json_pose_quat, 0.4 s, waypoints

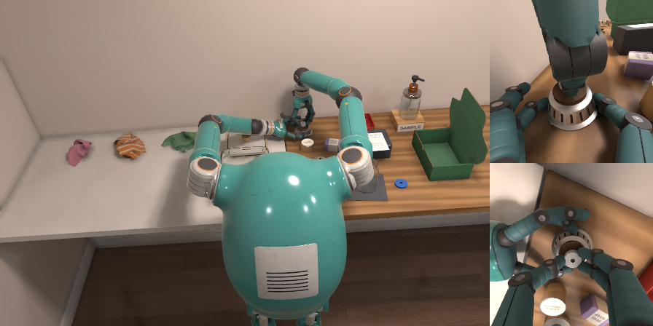R 646 -135 56, -1 -1 -100, 42 -91 1, 16, tips 0 -17 144, 12 17 146, -12 16 146. L 644 -130 19, 24 -92 -31, -97 -21 -14, 79, tips 0 41 146, 12 -69 147, -12 -40 146. Base. Camera -953 37 1216, 76 5 -65, 0 -100 -8
{"right": {"position": [0.646, -0.135, 0.056], "rotation": [0.004, 0.977, 0.215, -0.004], "gripper": 0.016, "thumb": [0.000, -0.017, 0.144], "index": [0.012, 0.017, 0.146], "middle": [-0.012, 0.016, 0.146]}, "left": {"position": [0.644, -0.130, 0.019], "rotation": [0.323, 0.604, -0.540, 0.489], "gripper": 0.079, "thumb": [0.000, 0.041, 0.146], "index": [0.012, -0.069, 0.147], "middle": [-0.012, -0.040, 0.146]}, "base": [0.000, 0.000, 0.000]}

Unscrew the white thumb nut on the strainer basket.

{"right": {"position": [0.647, -0.136, 0.056], "rotation": [0.001, 0.784, 0.620, -0.006], "gripper": 0.001, "thumb": [0.000, -0.003, 0.139], "index": [0.012, 0.006, 0.142], "middle": [-0.012, 0.004, 0.142]}, "left": {"position": [0.644, -0.130, 0.013], "rotation": [0.320, 0.605, -0.543, 0.487], "gripper": 0.063, "thumb": [0.000, 0.031, 0.145], "middle": [-0.012, -0.019, 0.143]}}
